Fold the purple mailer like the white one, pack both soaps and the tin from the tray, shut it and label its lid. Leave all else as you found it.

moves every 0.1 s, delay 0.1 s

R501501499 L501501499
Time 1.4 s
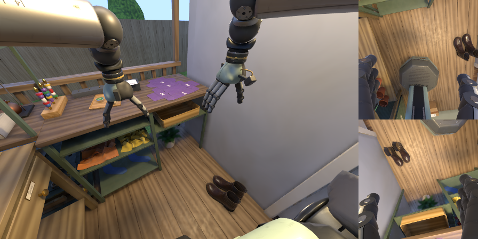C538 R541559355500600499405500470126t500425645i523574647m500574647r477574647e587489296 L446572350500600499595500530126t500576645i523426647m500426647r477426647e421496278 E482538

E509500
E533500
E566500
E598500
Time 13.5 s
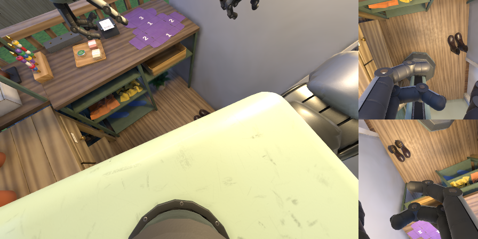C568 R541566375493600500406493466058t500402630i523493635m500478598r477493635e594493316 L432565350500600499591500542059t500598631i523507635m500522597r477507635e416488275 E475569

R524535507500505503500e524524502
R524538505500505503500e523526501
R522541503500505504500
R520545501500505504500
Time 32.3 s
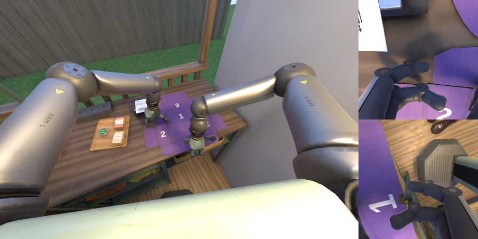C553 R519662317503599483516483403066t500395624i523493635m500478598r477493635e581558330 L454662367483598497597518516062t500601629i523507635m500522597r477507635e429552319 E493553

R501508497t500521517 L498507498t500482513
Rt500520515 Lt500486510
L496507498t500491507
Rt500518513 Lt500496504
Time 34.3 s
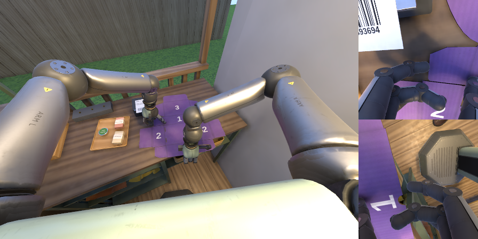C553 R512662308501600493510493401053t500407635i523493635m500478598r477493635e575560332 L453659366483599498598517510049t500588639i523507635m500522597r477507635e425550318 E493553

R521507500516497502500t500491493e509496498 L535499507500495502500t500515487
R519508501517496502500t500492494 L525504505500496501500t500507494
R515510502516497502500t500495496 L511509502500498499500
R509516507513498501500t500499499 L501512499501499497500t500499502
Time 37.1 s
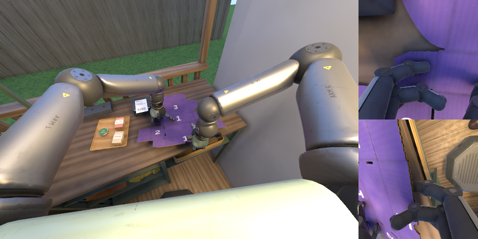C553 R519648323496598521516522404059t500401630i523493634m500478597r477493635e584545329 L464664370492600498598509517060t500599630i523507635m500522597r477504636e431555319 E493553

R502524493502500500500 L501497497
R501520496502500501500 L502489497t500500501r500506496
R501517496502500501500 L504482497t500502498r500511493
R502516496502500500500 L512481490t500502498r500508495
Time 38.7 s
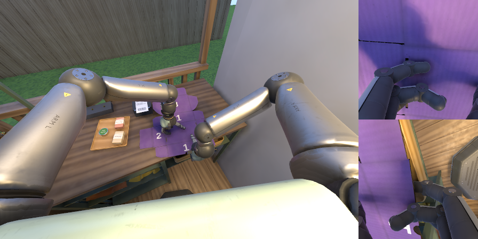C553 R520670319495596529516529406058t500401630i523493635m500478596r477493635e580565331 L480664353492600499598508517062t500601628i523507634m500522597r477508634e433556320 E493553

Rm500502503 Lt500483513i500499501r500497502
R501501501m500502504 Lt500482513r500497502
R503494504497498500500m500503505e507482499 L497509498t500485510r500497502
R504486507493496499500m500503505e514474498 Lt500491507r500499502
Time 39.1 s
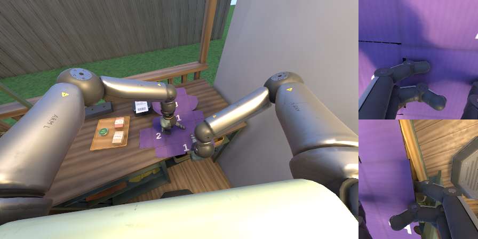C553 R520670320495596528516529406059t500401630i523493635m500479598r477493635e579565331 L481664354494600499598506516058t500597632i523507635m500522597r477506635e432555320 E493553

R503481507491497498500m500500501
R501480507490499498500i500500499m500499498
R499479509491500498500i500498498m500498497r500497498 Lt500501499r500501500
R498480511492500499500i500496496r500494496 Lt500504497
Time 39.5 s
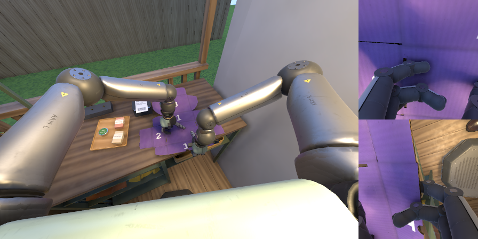C553 R521661322497599515520515403060t500401630i523496636m500479599r477496637e584556330 L480664353494600499598506517059t500599630i523507634m500522597r477507634e432555320 E493553

R498480514495500500500i500493493r500492493 Lt500506495r500499501
R496482516498500500500i500491492r500490492 Lt500504496r500496504
R496486519i500489491r500489491 Lt500502497i500496503r500492506
R495489521 Lt500499500i500494505r500490508
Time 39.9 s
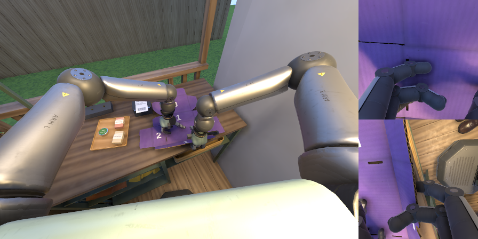C553 R520654328498600508520508402057t500401630i523495635m500477594r477496636e586550329 L480664354493600499598508517065t500604625i523509633m500522597r477510631e432555320 E493553

R494493522
R495497522i500501502m500502504r500499500 Lt500491509i500498502r500496504
R495500522i500507506m500501501r500504503e493494502 Lt500489510i500498503r500495504
R495503522i500510508r500506505e494496502 Lt500488511i500498504r500493506
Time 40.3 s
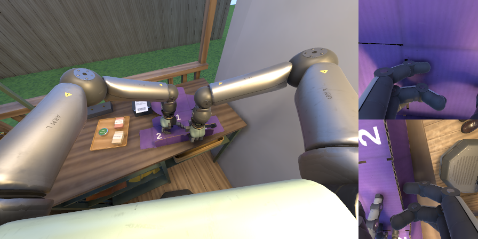C553 R518652336498600508520508402059t500401630i523490632m500479598r477491633e585548329 L480664354491600499598509518065t500604626i523508633m500522597r477509633e434556320 E493553

R496509521i500508506r500505504e494501502 Lt500482514i500497505r500492507
R497514518i500501501r500502503e491503503 Lt500480515r500491507
R499510512i500497497r500498500e494501502 Lt500480515r500490507
Ri500496496r500495498
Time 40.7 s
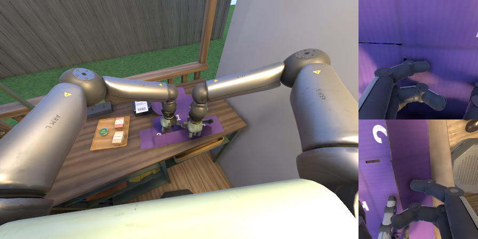C553 R516655344498600508521509403059t500401630i523497638m500479598r477497637e582549330 L481665354493600499598508517059t500599630i523506636m500522597r477506636e433556320 E493553

Rr500491495
Ri500498499r500489493
R500503502r500488491
R499505504r500488491
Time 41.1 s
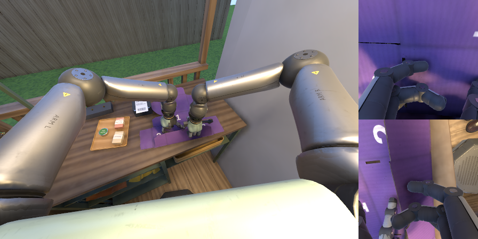C553 R516655345498600508521509403059t500401630i523494635m500479598r477492634e581549330 L481664354494600499598506518057t500596633i523505637m500522597r477505636e433556320 E493553

R499507506r500492493
R499506506r500496497
Rr500499500
Rr500503505
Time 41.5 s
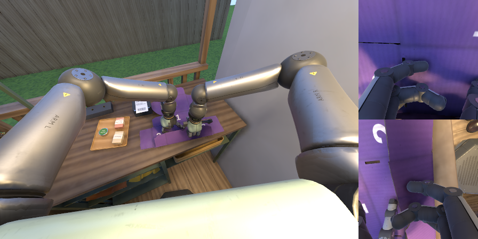C553 R516656345498600508521509403059t500401630i523494634m500479598r477489630e581550331 L481664354494600500598506518057t500596633i523505637m500522597r477504637e432556320 E493553

Rr500506506
Ri500498500r500507507
Ri500496499r500508507
Ri500494498r500509507
hold
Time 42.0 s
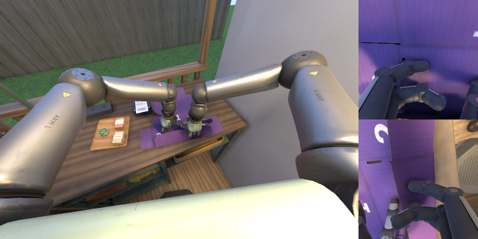C553 R516656346497600509520509403059t500401630i523495636m500479598r477491632e581550331 L481664354494600500598506518057t500596633i523505637m500522597r477504637e432556320 E493553

R500506503
hold
Ri500497498r500495499
Ri500496496r500492497
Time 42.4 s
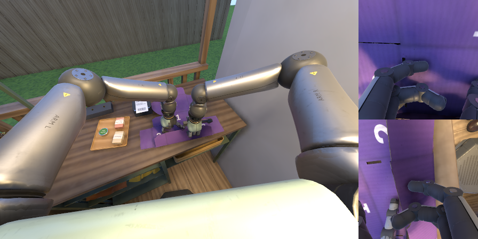C553 R516656346498600509520509402059t500401630i523495636m500479598r477496635e581550331 L481664354494600500598506518057t500596633i523505637m500522597r477504636e433556320 E493553

Ri500494495r500490497
Ri500494495
Ri500499500
Ri500502502r500490496
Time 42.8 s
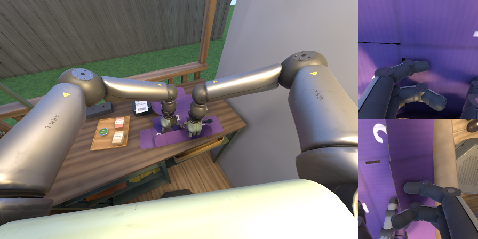C553 R516656346497600508521509403059t500401630i523489631m500479598r477494635e581550331 L481664354494600500598506518057t500596633i523505637m500522597r477504637e432556321 E493553

Ri500504504
Rr500490495
Rr500490494
Ri500501500
Rr500490493
hold
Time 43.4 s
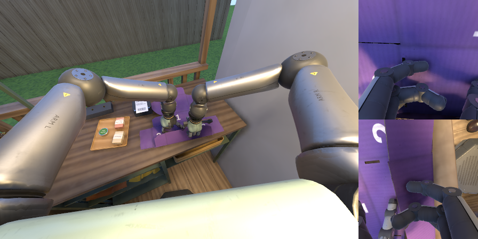C553 R516656345497600508522509403059t500401630i523493634m500479598r477493634e581550331 L481664355494600500598506518057t500596633i523505637m500522597r477504637e432556320 E493553

hold
Rr500491494
Rr500492495
Rr500493496
Rr500494498
Ri500500501r500495499
Rr500495501
Rr500496501
Ri500499500
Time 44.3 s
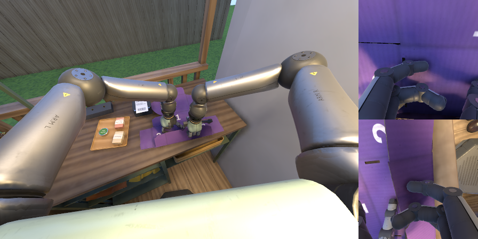C553 R516656346497600508521509403059t500401630i523493635m500479598r477493634e581550331 L481664354494600500598506518057t500596633i523505637m500522597r477504637e432556320 E493553

Rr500497500
Ri500500499
Rr500497499
hold
Rr500497498
Rr500497498
hold
Rr500496498
Ri500500501r500495499
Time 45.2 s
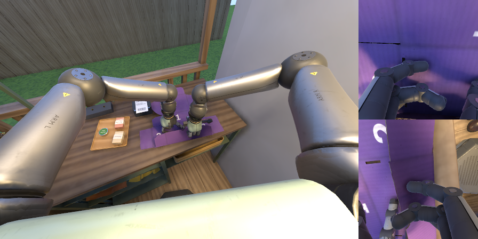C553 R516656346497600508521509403059t500401630i523493634m500479598r477494634e581550331 L481664354494600499598506518057t500596633i523505637m500522597r477504637e432556320 E493553

Rr500494499
Ri500500502r500493500
R501503501
R505496492500499499500r500493500
R509490480500497499500i500500499
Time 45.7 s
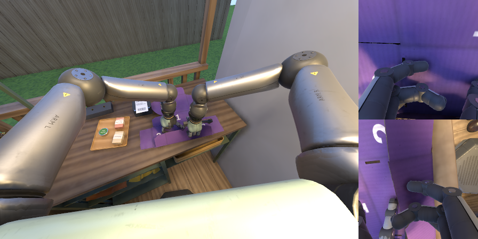C553 R516656345497600509521509403059t500401630i523493636m500479598r477491635e581550331 L481664354494600499598506518057t500596633i523505637m500522597r477504637e433556320 E493553

R511493470r500498499
R511496467500498500500r500505499
R514487477499493499500r500508500 L495509496
R518474489497487498500e519475489 L495508496
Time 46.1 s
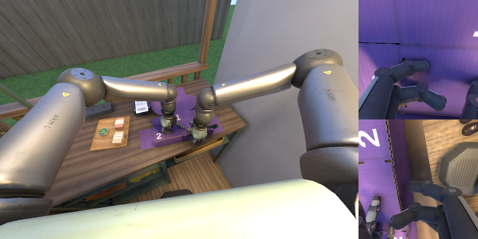C553 R521652333497600508526509404059t500401630i523493635m500479598r477490634e587548328 L481664354494600499598506518057t500596633i523505637m500522597r477504637e432555320 E493553

R520474500497483498500r500503501e520474487 L496506496t500506495i500502496r500504497
R519483507497483498500 L496505496t500512489r500507494
R518493513498483498500r500499500 L498503497t500513488r500509493
R518498516498483498500 L501498498t500508492r500503497
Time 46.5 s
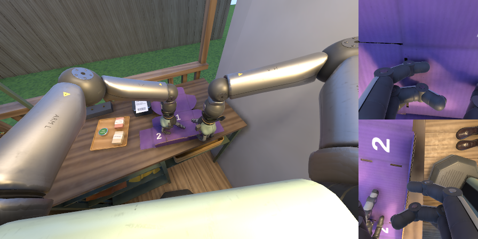C553 R529642333498600504549504413059t500401630i523493635m500479598r477494635e595540323 L480664353492600498598509518063t500602627i523507634m500522597r477508634e433555320 E493553

R518499517498483498500r500499500 L501494498t500503496i500500501r500499501
R518499517499483498500 L500492498t500496504r500497503
R518500517499483498500 L496492497t500492507
R518500517499483498500 L492493496500499501500t500493507r500498501
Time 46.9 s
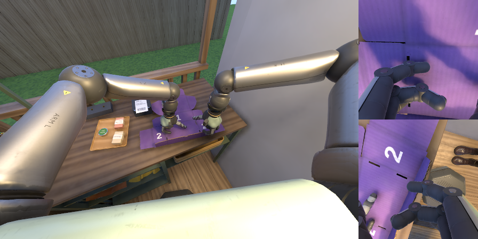C553 R537641341500600501570501429059t500401630i523493635m500479598r477493635e599538320 L480661352489599498598511517066t500605624i523507634m500522597r477509634e434554319 E493553

R518500517499482498500 L487495494t500495505
R518500517499483497500 L484497492500499501500
R518500517499483497500e497491500 L482498491499499502500t500498502
R517500517499483498500e496491500 L481498491499499502500t500498502
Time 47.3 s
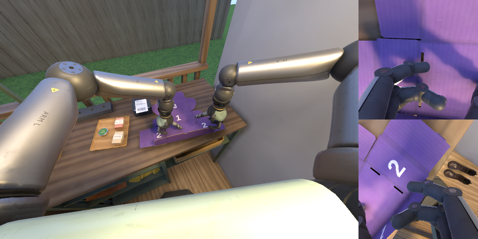C553 R545640349504600499586497449059t500401630i523493635m500479598r477493634e601537319 L474659350488599498598512518060t500599630i523507634m500522597r477507634e429551319 E493553

R517501517499483498500 L480499491500498502500
R516502517499483497500 L480499491t500498501
R513506517499482497500 L481499490499499501500
R510511518500483496500 L481499490499499501500t500499500
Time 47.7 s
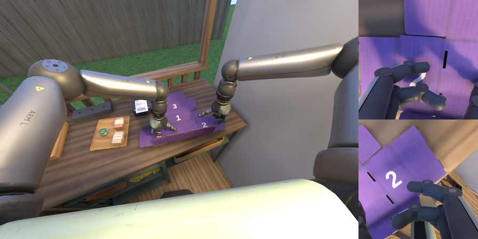C553 R552640357507600498596493474059t500401630i523493635m500479598r477493634e600535319 L465657346486599497597515520058t500597631i523507634m500522597r477507634e422549318 E493553

R508514518500483496500 L481499491500498502500t500501499
R508514518500483496500 L480498491t500502499
R508514518501483496500 L481498491500499502500
R508514517501483495500e488510508 L482498491499499502500
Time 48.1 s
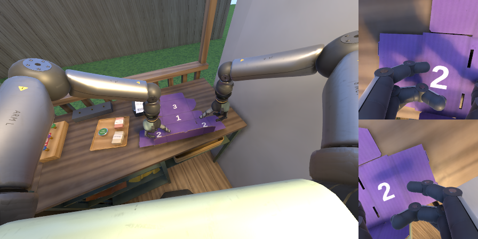C553 R555646365513599500599487499059t500401630i523493635m500479598r477493634e594536322 L457656342484599496596517522059t500598631i523507634m500522597r477507634e415548316 E493553

R508514518501483495500e489513508 L481499490499498502500t500499501
R507515517500485496500e489511507 L482500491
R504516510500491498500e493513505 L489505495
R502516502e497513503 L497511498
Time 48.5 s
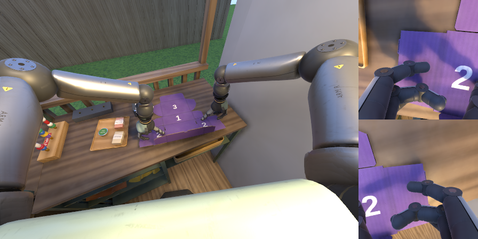C553 R559652373518598504596481522059t500401630i523493635m500479598r477493634e590542326 L449656339482598495595519524059t500598631i523507634m500522597r477507634e408547314 E493553

R502517499501499500500 L501513498
R502517499 L501512499
R501515499 L500510499
R502513499 L498509499t500500499
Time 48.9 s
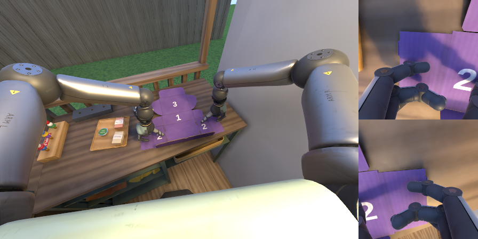C553 R559659373518598505595481524059t500401630i523493635m500479598r477493634e589547327 L448661339482598495595519524059t500598631i523507634m500522597r477507634e408549314 E493553

R503511500 L498510498t500501499
R504511500t500502502 L498510498t500501499
R503510500t500505505 L499509499t500497502
Rt500509508 Lt500492507
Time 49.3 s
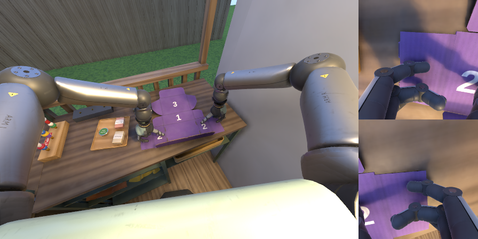C553 R560662375516599505596483524062t500399628i523493635m500479598r477493634e590550328 L448663340485599496596516524063t500602627i523507634m500522597r477507634e406551314 E493553

Rt500513510 Lt500487511
R502507499t500515512 Lt500486511
R503507498t500513510 Lt500482513
R504508495500503495500t500510508 L499507501498501505500t500481514
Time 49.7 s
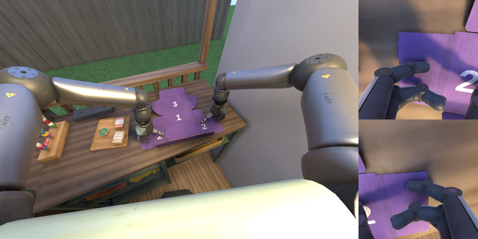C553 R559662375514599505596485525059t500401630i523493635m500479598r477493634e591550327 L448663340486599497596514524060t500600630i523507634m500522597r477507634e405551314 E493553

R506508492500504495500t500505505e496503502 L497507502498502506500t500483512
R506508490500504495500t500501501e501506500 L495507503498503506500t500485511
R506508488500504495500t500497498e501506500 L495508504499503506500t500489508
R506508486500503495500t500494495 L494508504499502507500t500493505
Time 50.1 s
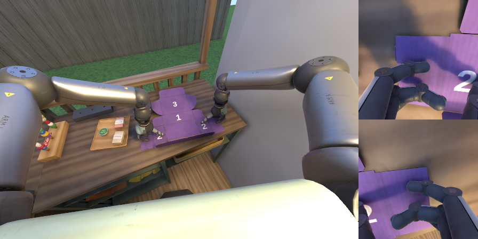C553 R559662373514599504597486519060t500401630i523493635m500479598r477493634e593551326 L448662341487599497597513519058t500597632i523507634m500522597r477507634e405550314 E493553

R504507487500502495500t500495495 L495508503498502507500t500498502
R503506487500502495500 L495507503498502506500t500501499
R502505489500502496500t500499499 L496507504499501506500
R502504492t500504505
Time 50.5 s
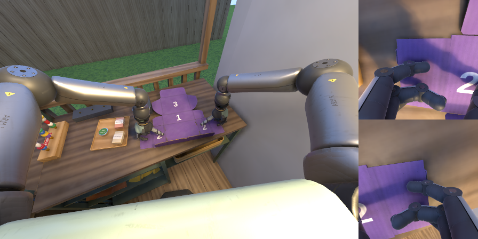C553 R561663368516599503598484514067t500393623i523493635m500479598r477493634e595552325 L446663343486599497598514514063t500602627i523507634m500522597r477507634e405550313 E493553

Rt500511511
Rt500519516
Rt500521517
Rt500520516
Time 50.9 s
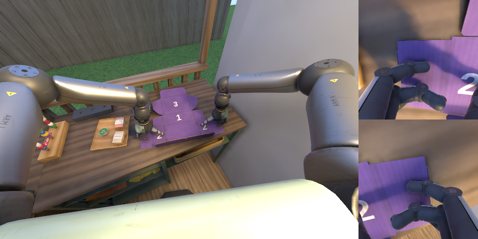C553 R560662367516599503598484513064t500396626i523493635m500479598r477493634e596552325 L446663343485599498598515513063t500602627i523507634m500522597r477507634e406550314 E493553

R505508498t500519515 Lt500496504
R506510497t500519515 L499506500499499505500
R507510494499501495500t500518513 L499507502499500505500t500495505
R509510491499503494500t500513510 L499507504499501505500t500493506
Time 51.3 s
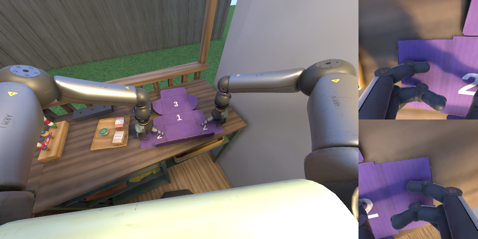C553 R559662367513599503598486514058t500402631i523493635m500479598r477493634e597552325 L446663344485599498598515513064t500603626i523507634m500522597r477507634e407550314 E493553

R510511489499503494500t500507506 L499506504499501504500t500490509
R509510488499502494500t500504504 L499505504500501505500t500487511
R508510487499502493500t500501501 L498505504500502505500t500485512
R507510487500502493500t500498499 L497506504499502505500t500482514
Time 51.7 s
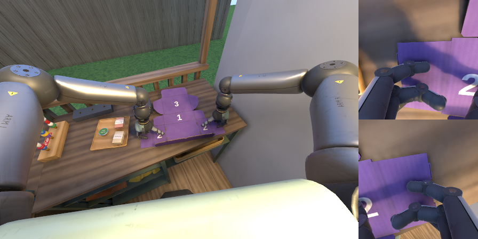C553 R560662365513599502599487508060t500401630i523493635m500479598r477493634e599553323 L446663345486599499599515509064t500603627i523507634m500522597r477507634e407550314 E493553

R506509486499501494500t500497497 L496506504499501505500
R504508487499500494500 L496507503500501506500t500483513
Rt500501501 Lt500483512
R501506495499499495500t500507507 Lt500484511
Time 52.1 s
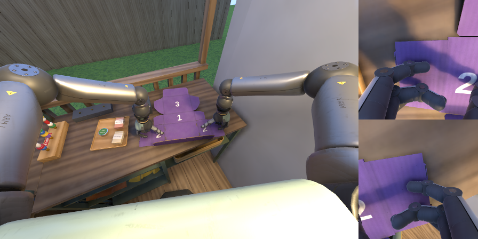C553 R561663361515599502599485504067t500394623i523493635m500479598r477493634e600553322 L446662347486599500599514505060t500599630i523507634m500522597r477507634e406550314 E493553

Rt500514513 L496508499t500487510
Rt500517515 Lt500489508
R501505496t500520517 Lt500490508
R502502496t500521516 L497510497499497505500t500490508
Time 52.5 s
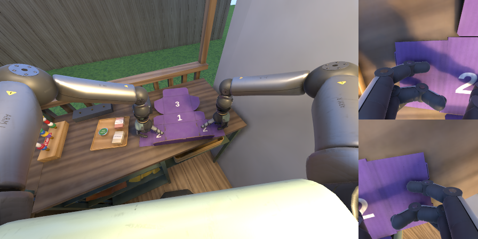C553 R561663361514599502599486504063t500398627i523493635m500479598r477493634e600553322 L446663347486599500599514505060t500599630i523507634m500522597r477507634e406550314 E493553

R504496497t500520515 L498511495499495503500t500491507
R507487502t500513510 L498512494499495503500t500491507
R508480509500500496500t500503503 L499512493500495503500t500493506
R508480521502501500500t500492494 L500512493500495503500t500493506
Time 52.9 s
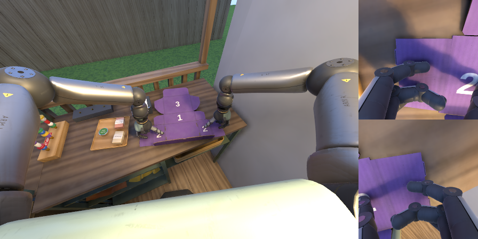C553 R562658361517599501598483505047t500413640i523493635m500479598r477493634e600551322 L446664346490600499599510509062t500601628i523507634m500522597r477507634e404551313 E493553

R508485531504501503500t500489492 L500512493499495503500t500492507
R510491539505502505500t500490493 L501511494t500490508r500499501
R510495544505503506500 Li500497502r500498503
R510497545506503507500 Lt500490508i500496503r500497504
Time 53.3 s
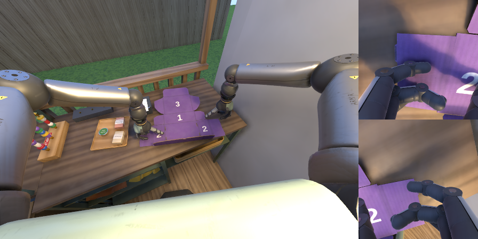C553 R565651376512599506599488501056t500405634i523493635m500479598r477493634e600548322 L446665344493600499599507515062t500601628i523508633m500522597r477508633e401552311 E493553

R509498544507503507500t500498498 Li500495504
R505502543507505508500t500498499 Lt500490508i500494505r500498504
R499508542508506509500 Lt500489509i500494505r500498504
R495513541509507510500
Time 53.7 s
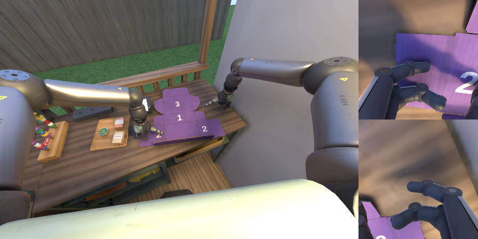C553 R567651396501599515600500494058t500402631i523493635m500479598r477493634e598551323 L446664344493600499599507515060t500600630i523507634m500522597r477507634e400552311 E493553

R492516541510508511500
R491517541510508511500 L499512496499499505500
R491517538509507510500
R494511523506505506500
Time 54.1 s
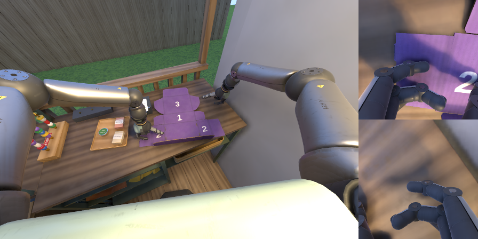C553 R563657414488595529597517484059t500402631i523493635m500479598r477493634e592559326 L446664344494600499599506515059t500599631i523507635m500522597r477507635e400552311 E493553

R498504507 Lt500501499i500501499r500501500
Lt500504497
Lt500506495
Lt500504496i500498501r500497502
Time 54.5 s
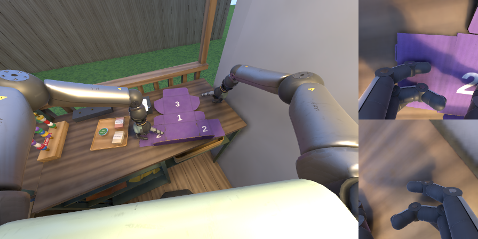C553 R562659418486593533596521481059t500402631i523493635m500479598r477493634e590563327 L446665344493600499599507515063t500602627i523509632m500522597r477509632e400552311 E493553

Lt500501499i500495504r500494505
R502502500 Lt500498501i500492506r500491507
hold
R501503500
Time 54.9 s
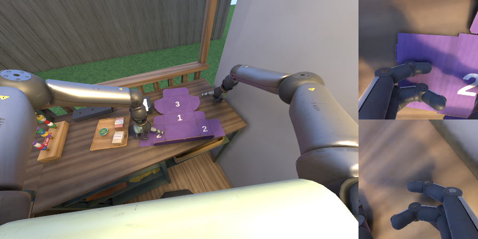C553 R562659418486593533596521481059t500402631i523493635m500479598r477493634e590563327 L446665344492600499598508515065t500604625i523509632m500522597r477509632e401552311 E493553

hold
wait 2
Ri500492492r500491492
Ri500488490r500488490
Ri500488489r500488489
